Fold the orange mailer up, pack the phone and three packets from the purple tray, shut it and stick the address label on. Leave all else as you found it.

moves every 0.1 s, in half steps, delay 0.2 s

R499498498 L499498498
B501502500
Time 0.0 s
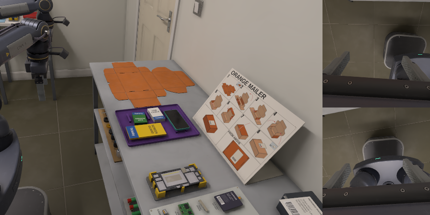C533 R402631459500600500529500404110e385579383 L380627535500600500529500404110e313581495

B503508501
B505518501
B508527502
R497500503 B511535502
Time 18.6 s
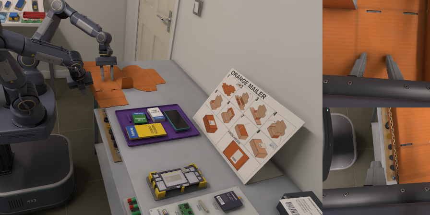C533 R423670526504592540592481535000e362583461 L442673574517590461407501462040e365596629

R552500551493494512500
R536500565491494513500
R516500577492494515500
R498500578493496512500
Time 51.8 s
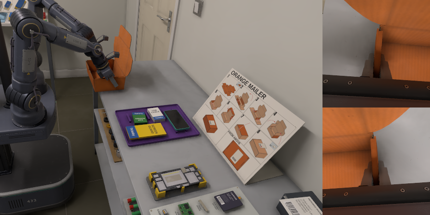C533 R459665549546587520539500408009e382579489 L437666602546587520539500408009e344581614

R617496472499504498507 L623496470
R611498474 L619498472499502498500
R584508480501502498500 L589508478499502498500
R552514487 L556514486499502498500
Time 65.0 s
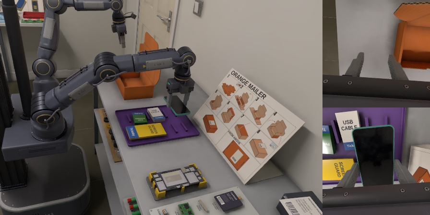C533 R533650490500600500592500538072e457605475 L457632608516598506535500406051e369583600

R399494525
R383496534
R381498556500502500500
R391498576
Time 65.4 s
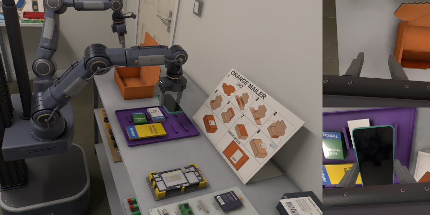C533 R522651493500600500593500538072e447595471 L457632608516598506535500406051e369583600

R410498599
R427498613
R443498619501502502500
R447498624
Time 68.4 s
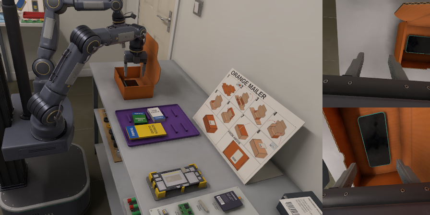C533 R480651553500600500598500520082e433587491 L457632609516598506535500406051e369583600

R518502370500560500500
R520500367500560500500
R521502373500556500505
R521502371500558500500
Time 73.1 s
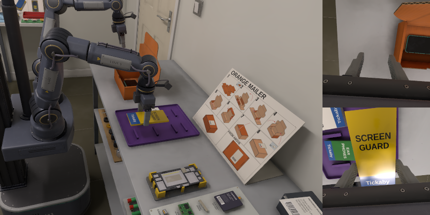C533 R497652462500600500533500406078e420582458 L457632608516598506535500406051e369583600

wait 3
R498498499
hold
hold
R492500531499484498500
R486500567499466498500
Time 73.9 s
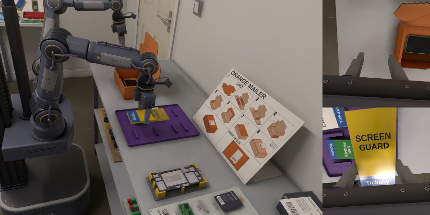C533 R497650462500600500533500406078e419582458 L457632608516598506535500406051e369583600

R479498600500452500500
R476498617500444500500
R473498629500440500500
R472498627500438500500
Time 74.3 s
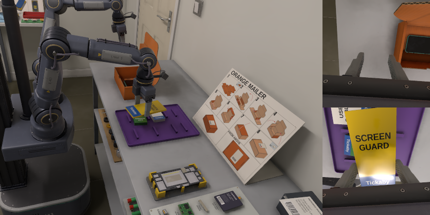C533 R494651477500600500555500417078e419582458 L457632608516598506535500406051e369583600

R474498626501440502500
R474498626500440500500
R474500626502440499500
R474498626502438499500
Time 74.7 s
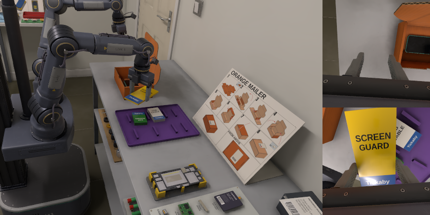C533 R490650504500600499585500448078e421582464 L457632608516598506535500406051e369583600

R474498626502440499500
R474500626500440500500
R474500626500440500500
R475504622500440500500
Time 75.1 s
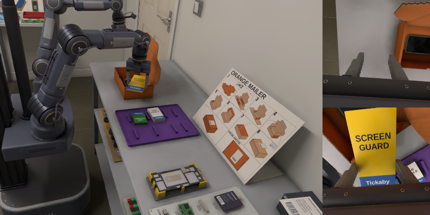C533 R485650530501600500599499489078e427583475 L457632609516598506535500406051e369583600

R477524607502448499500e521524573
R481552585502458499500e518524561
R491574546502478499500e518518539
R496582516502492499500
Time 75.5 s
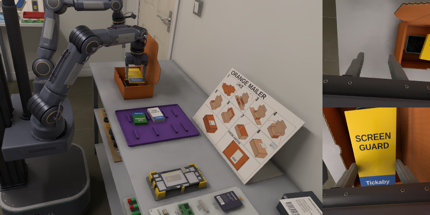C533 R481654554500600499596500529078e433588491 L457632609516598506535500406051e369583600

R499570498
R499550496500500500511
R499526496
hold
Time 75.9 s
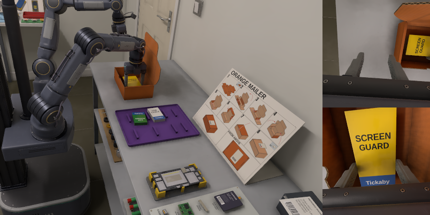C533 R480669558500600500593500536078e436591496 L457632609516598506535500406051e369583600

hold
hold
hold
hold
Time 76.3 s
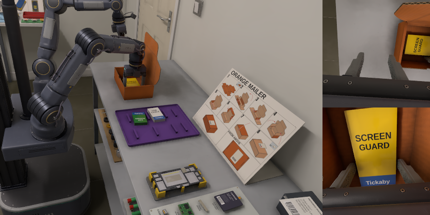C533 R480672558500600500593500536089e437591496 L457632609516598506535500406051e369583600

hold
R500498500
R500494500
R499472498
R499442496
R500408492500504500500
R502396479500514500504
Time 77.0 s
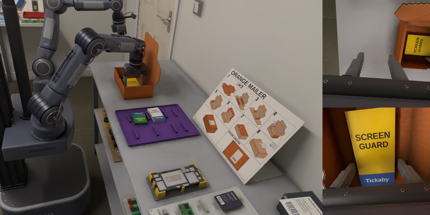C533 R480668558500600500593500536089e437591496 L457632609516598506535500406051e369583600

R510424441500540500500
R519468401500566500507
R526496376500580500500
R528504375500582500503
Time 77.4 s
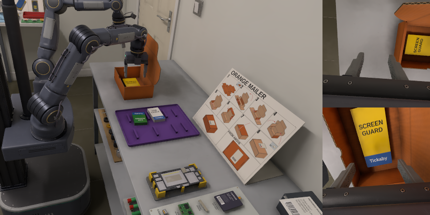C533 R482651550501600500598500518089e433588491 L457632609516598506535500406051e369583600

R527506378500582500500
R529506377500582500503
R537506379500582500500
R553508389500582500500
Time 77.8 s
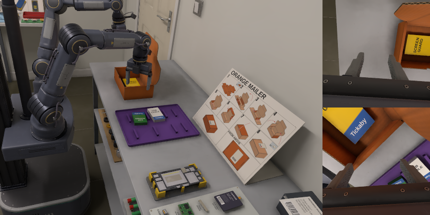C533 R487652525501600500592499460101e427583477 L457632609516598506535500406051e369583600

R576506411500574500500
R591504434500562500503
R590504457500548500500
R569502474500532500500
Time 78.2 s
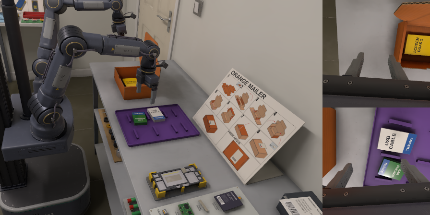C533 R497654505500600500561500421101e427583471 L457632608516598506535500406051e369583600

R538500489499516498500
R515500496499506498500
hold
hold
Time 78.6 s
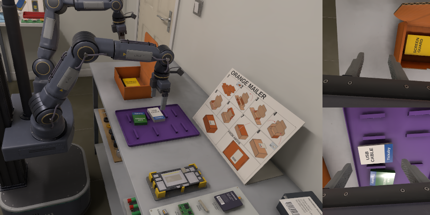C533 R512654499500600500539500408104e437588476 L457632608516598506535500406051e369583600

R498522499
R498548499
R499568498
R499568498
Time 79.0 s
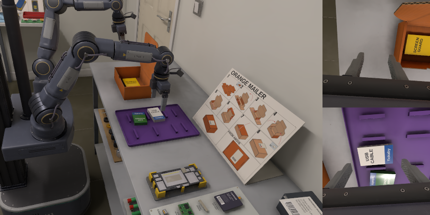C533 R512657498501600500539500408104e437588476 L457632608516598506535500406051e369583600

R498560499
R498544499
R498524499
hold
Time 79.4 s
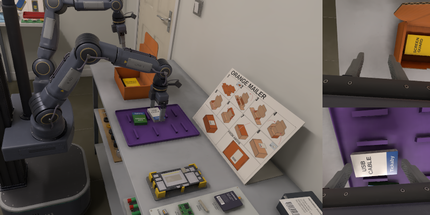C533 R512670498500600500539500408104e440590476 L457632608516598506535500406051e369583600

hold
R498496501500500500460
R500498500500500500460
R500498500500500500460
hold
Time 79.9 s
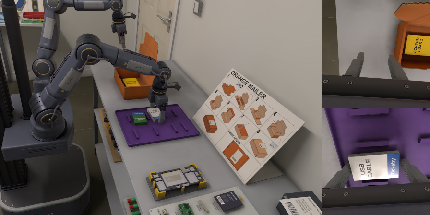C533 R512673498500600500539500408104e440590477 L457632608516598506535500406051e369583600

hold
R498498499500500500460
R498496499500500500490
R498478501500500500490
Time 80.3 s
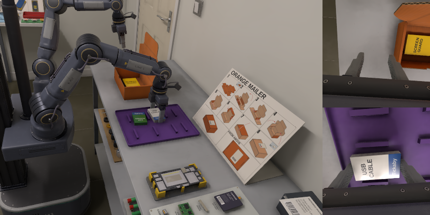C533 R512673498500600500539500408093e440590477 L457632608516598506535500406051e369583600

R498454501500500500490
R498424501e487490504
R498406499
R498412501
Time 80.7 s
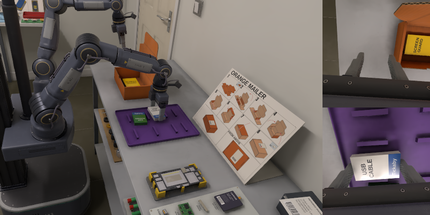C533 R512669498500600500539500408093e440590476 L457632608516598506535500406051e369583600

R498438499
R500466500
R499486498
hold
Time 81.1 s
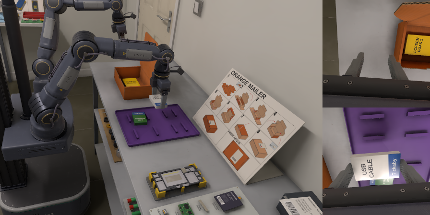C533 R512652498500600500539500408093e437588476 L457632608516598506535500406051e369583600

hold
R470498511500488500500
R439498526500476500500
R409498545499460498500
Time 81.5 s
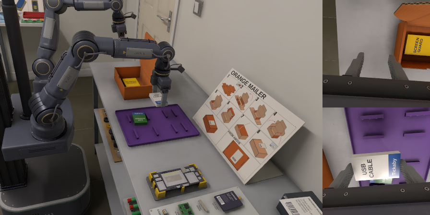C533 R512651498500600500539500408093e437588477 L457632608516598506535500406051e369583600

R397498561500450500500
R402498587500438500500
R423498606501432502500
R444500623499430502500
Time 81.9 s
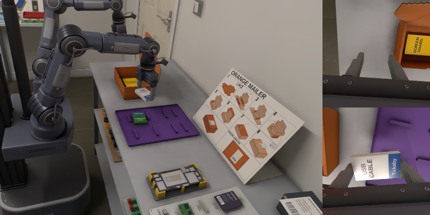C533 R494651509501600500565499424093e427583472 L457632608516598506535500406051e369583600

R458500627501430502500
R464500627500430500500
R466498627502432499500
R466498627502432499500
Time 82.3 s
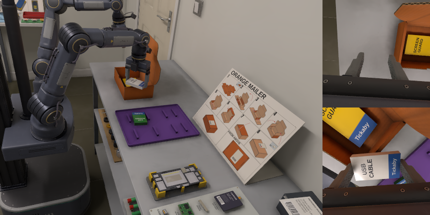C533 R484651534500600500593500464093e427583479 L457632609516598506535500406051e369583600

R466502627502432499500
R467512622500432500500
R470526611500440500500
R481556570500462500500
